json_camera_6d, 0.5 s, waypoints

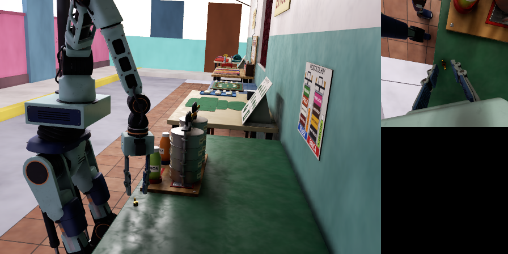R -175 197 1154, -6 96 26, 95 -3 32, 40. Base. Camera 548, 5 -97 -25
{"arm": {"position": [-0.175, 0.197, 1.154], "rotation": [-0.319, -0.264, 0.910, 0.946, -0.030, 0.323], "gripper": 0.040}, "base": [0.000, 0.000, 0.000]}

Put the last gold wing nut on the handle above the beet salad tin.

{"arm": {"position": [-0.178, 0.232, 1.157], "rotation": [-0.380, -0.263, 0.887, 0.923, -0.047, 0.381], "gripper": 0.040}, "base": [0.000, 0.000, 0.000]}
